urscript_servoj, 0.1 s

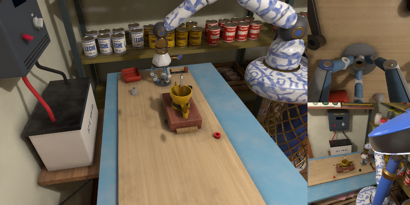R joints 15 53 7 74 -7 54 -66, 620 -104 34, 0 0 -100, 51 86 0, 27, tips 0 -21 146, 19 12 146, -18 11 146. Torso joints 554. Base. Camera 771 828 593, -9 -80 -60, -99 14 -5
servoj([0.2554, 0.9212, 0.1180, 1.2959, -0.1139, 0.9348, -1.1551])
rq_move(207)
set_thumb([0.000, -0.021, 0.146])
set_index([0.019, 0.012, 0.146])
set_middle([-0.018, 0.011, 0.146])
set_torso([0.554])
set_base([0.000, 0.000, 0.0000])

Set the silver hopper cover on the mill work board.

servoj([0.2537, 0.9241, 0.1175, 1.2984, -0.1150, 0.9288, -1.1533])
rq_move(223)
set_thumb([0.000, -0.020, 0.146])
set_index([0.018, 0.010, 0.146])
set_middle([-0.017, 0.010, 0.145])
set_base([0.000, 0.000, 0.0006])
